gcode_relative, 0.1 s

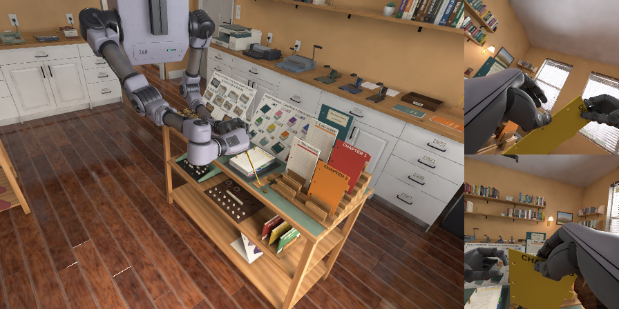R 560 126 350, -41 68 -60, 33 73 60, 0, tips 15 41 124, 21 53 125, 5 51 126, -12 43 56, -28 40 50. L 464 188 311, 97 -22 -4, -21 -82 -53, 21, tips 15 -30 125, 22 -65 125, 5 -65 126, -11 -40 66, -27 -38 59. Base. Camera 1229 -410 867, -66 49 -56, 55 83 8

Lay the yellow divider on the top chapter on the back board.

T2 G91 G1 X8.2 Y-2.9 Z-1.9 A-1.8 B1.6 C0.5 S20.6
